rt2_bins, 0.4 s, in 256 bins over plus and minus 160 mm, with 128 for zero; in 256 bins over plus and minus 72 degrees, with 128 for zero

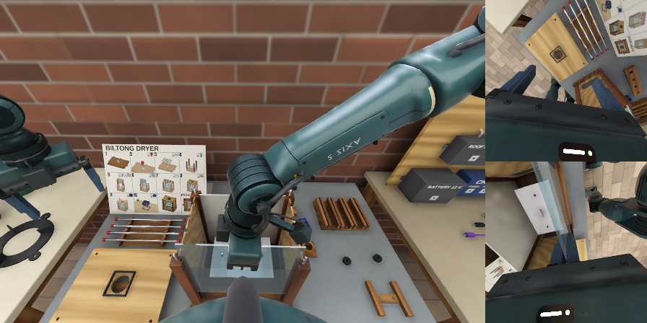R 288 8 324, 1 11 -99, -100 2 0, 4. L 390 389 372, 0 0 -100, 63 -77 0, 110. Base. Head 0 40. Camera 114 0 712, 77 0 -64, 0 -100 0

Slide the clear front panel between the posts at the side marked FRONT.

0 128 128 82 128 128 128 255 128 128 128 128 128 128 0 128 128 128 128 128
